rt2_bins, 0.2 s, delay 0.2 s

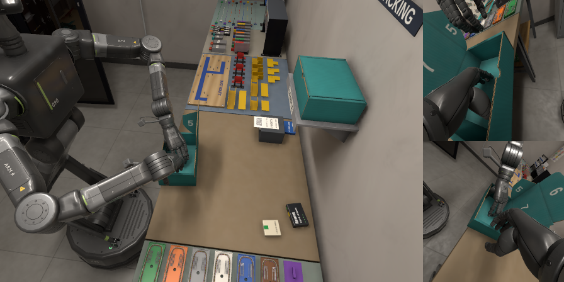R 481 -153 968, 0 0 -100, -2 100 0, 42, tips 14 21 125, 21 79 127, 4 77 127, -12 73 121, -28 75 109. L 451 25 866, 1 -1 -100, -60 80 -2, 93, tips 17 6 124, 21 -103 125, 5 -103 125, -13 -103 122, -28 -102 103. Base. Camera 685 -680 1733, -7 69 -72, 99 12 2

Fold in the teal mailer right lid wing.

0 135 113 134 131 147 93 117 128 125 128 128 130 128 128 130 128 128 131 128 128 130 128 128 128 128 128 128 128 17 127 128 128 128 128 128 128 128 128 128 128 128 128 128 128 128 128 128
